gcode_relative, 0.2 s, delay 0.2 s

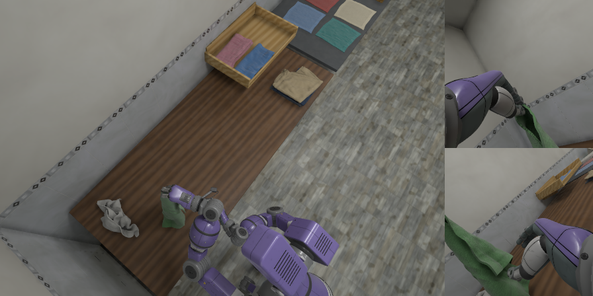R 530 -23 246, 85 48 -21, 50 -86 8, 55, tips 15 12 124, 21 82 125, 4 82 125, -13 81 121. L 659 42 498, 73 24 -64, -61 -20 -77, 0, tips 14 -39 125, 22 -49 125, 6 -49 125, -12 -46 122. Base. Camera 312 140 1583, 24 -33 -91, -79 -62 2

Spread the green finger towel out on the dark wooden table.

T1 G91 G1 X13.5 Y19.9 Z-3.3 A1.0 B-1.8 C-6.5 S37.8
T1 M100 (thumb) 0.6 4.2 -0.4
T1 M100 (index) 0.0 -2.5 0.0
T1 M100 (middle) 0.0 -1.6 0.0
T2 G91 G1 X0.0 Y0.0 Z0.0 A0.0 B0.0 C0.0 S0.4
